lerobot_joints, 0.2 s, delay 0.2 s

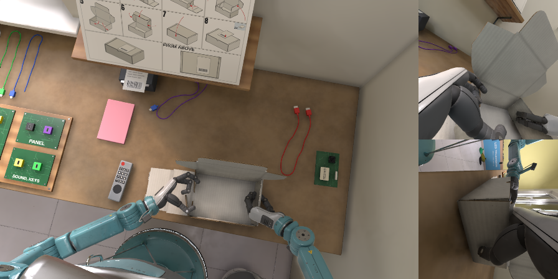R joints -27 80 -5 107 -20 26 15, 399 -353 35, 69 10 -71, -5 99 10, 10, tips 14 34 123, 21 60 124, 4 59 125. L joints 15 11 -57 99 -13 -12 111, 381 -152 78, -1 -99 -15, -100 0 4, 49, tips 16 0 114, 15 -84 115, 6 -44 74. Torso joints 253. Base. Camera 292 -204 1286, 22 3 -98, 14 -99 0
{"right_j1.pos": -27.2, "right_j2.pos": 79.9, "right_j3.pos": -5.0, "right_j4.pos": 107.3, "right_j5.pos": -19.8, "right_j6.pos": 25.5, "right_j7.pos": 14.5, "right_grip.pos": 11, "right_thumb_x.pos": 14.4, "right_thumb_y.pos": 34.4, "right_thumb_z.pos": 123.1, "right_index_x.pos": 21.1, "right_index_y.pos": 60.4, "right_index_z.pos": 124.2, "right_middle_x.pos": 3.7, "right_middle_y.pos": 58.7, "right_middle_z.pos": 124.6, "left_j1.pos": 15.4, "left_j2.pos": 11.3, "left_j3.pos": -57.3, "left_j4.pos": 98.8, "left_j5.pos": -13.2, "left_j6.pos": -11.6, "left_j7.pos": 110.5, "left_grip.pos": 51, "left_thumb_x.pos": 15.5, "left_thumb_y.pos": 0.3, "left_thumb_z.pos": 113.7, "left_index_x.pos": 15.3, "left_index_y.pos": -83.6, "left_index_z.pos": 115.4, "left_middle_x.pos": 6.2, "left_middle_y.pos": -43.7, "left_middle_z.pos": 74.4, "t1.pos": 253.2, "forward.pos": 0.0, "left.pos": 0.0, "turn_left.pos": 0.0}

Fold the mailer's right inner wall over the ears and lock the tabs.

{"right_j1.pos": -22.6, "right_j2.pos": 78.7, "right_j3.pos": -7.9, "right_j4.pos": 103.8, "right_j5.pos": -20.3, "right_j6.pos": 31.6, "right_j7.pos": 15.3, "right_grip.pos": 0, "right_thumb_x.pos": 19.5, "right_thumb_y.pos": 66.5, "right_thumb_z.pos": 107.8, "right_index_x.pos": 20.2, "right_index_y.pos": 40.5, "right_index_z.pos": 115.5, "right_middle_x.pos": 5.0, "right_middle_y.pos": 41.3, "right_middle_z.pos": 116.4, "left_j1.pos": 13.8, "left_j2.pos": 10.3, "left_j3.pos": -56.0, "left_j4.pos": 96.0, "left_j5.pos": -15.0, "left_j6.pos": -8.6, "left_j7.pos": 109.8, "left_grip.pos": 52, "left_thumb_x.pos": -0.3, "left_thumb_y.pos": 0.7, "left_thumb_z.pos": 111.6, "left_index_x.pos": 12.8, "left_index_y.pos": -85.2, "left_index_z.pos": 115.3, "left_middle_x.pos": 6.2, "left_middle_y.pos": -43.7, "left_middle_z.pos": 74.5, "t1.pos": 252.3, "forward.pos": 0.0, "left.pos": -0.1, "turn_left.pos": 0.0}
